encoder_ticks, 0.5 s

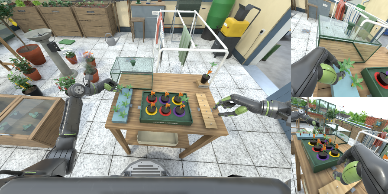R joints 68 99 -92 106 164 -47 -72, 353 -347 121, 2 57 -82, 75 53 39, 10, tips 15 29 124, 15 65 125, 6 43 74, -10 40 66, -21 39 59. L joints 19 20 0 97 64 -68 24, 532 156 76, 0 -82 -57, -100 0 1, 0, tips 15 -37 125, 16 -57 126, 7 -44 69, -10 -40 61, -21 -39 56. Torso joints 426. Base. Head 0 52. Camera 97 -2 549, 62 0 -78, 0 -100 0
2823,3175,999,3250,3914,1518,1224,10,15,29,124,15,65,125,6,43,74,-10,40,66,-21,39,59,2261,2275,2053,3150,2771,1269,2320,0,15,-37,125,16,-57,126,7,-44,69,-10,-40,61,-21,-39,56,426,0,0,2048,2047,2634

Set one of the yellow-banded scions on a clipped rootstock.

2823,3175,999,3250,3914,1518,1224,9,15,29,124,15,64,125,6,43,74,-10,40,66,-21,39,59,2294,2239,1993,3248,2679,1239,2462,0,16,-44,123,17,-50,124,7,-44,66,-10,-41,60,-21,-40,54,426,0,0,2048,2048,2633
